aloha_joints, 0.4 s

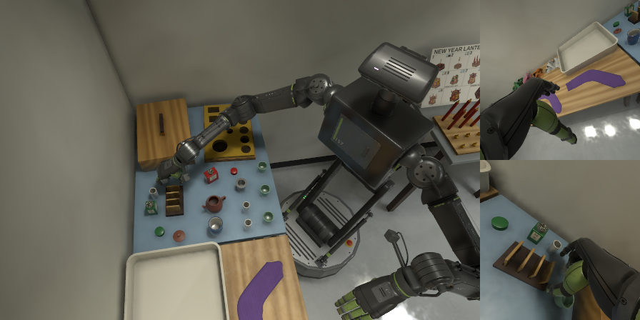R joints 49 43 -45 65 31 -63 48, 625 -427 86, 1 0 -100, 86 -51 1, 47, tips 15 4 125, 15 89 125, 6 44 74, -10 40 66, -21 39 60. L joints 47 69 -16 117 78 -91 18, 436 337 344, -1 1 -100, -96 29 1, 96, tips 15 12 123, 21 -106 124, 4 -106 125, -13 -107 122, -28 -104 102. Torso joints 461. Base. Camera 773 257 1236, -33 -43 -84, -80 60 0
[0.812, 1.204, -0.275, 2.041, 1.361, -1.586, 0.306, 1.00, 0.015, 0.012, 0.123, 0.021, -0.106, 0.124, 0.004, -0.106, 0.125, -0.013, -0.107, 0.122, -0.028, -0.104, 0.102, 0.860, 0.749, -0.788, 1.140, 0.548, -1.093, 0.835, 0.49, 0.015, 0.004, 0.125, 0.015, 0.089, 0.125, 0.006, 0.044, 0.074, -0.010, 0.040, 0.066, -0.021, 0.039, 0.060, 0.461, 0.000, 0.000, 0.000]

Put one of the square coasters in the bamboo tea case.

[0.811, 1.205, -0.275, 2.042, 1.361, -1.585, 0.306, 1.00, 0.015, 0.012, 0.123, 0.021, -0.106, 0.124, 0.004, -0.106, 0.125, -0.013, -0.107, 0.122, -0.028, -0.104, 0.102, 0.826, 0.720, -0.704, 1.139, 0.505, -1.114, 0.797, 0.49, 0.015, 0.004, 0.125, 0.015, 0.089, 0.125, 0.006, 0.044, 0.075, -0.010, 0.040, 0.066, -0.021, 0.039, 0.060, 0.461, 0.000, 0.000, 0.000]
